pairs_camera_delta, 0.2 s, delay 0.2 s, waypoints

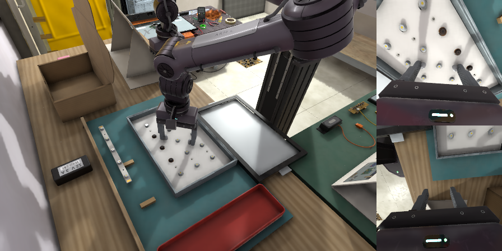R -71 -203 865, -2 70 71, -85 36 -38, 52. L -33 39 749, -2 70 71, -97 -17 14, 89. Base. Camera 593, 2 -70 -71

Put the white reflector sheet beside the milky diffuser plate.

R: position x=+0 y=+0 z=+0 | L: position x=+1 y=-16 z=-16 rotation rx=-0.1 ry=+0.3 rz=-0.4 grip=-10 | base forward=+0 left=+1 turn_left=+0.0
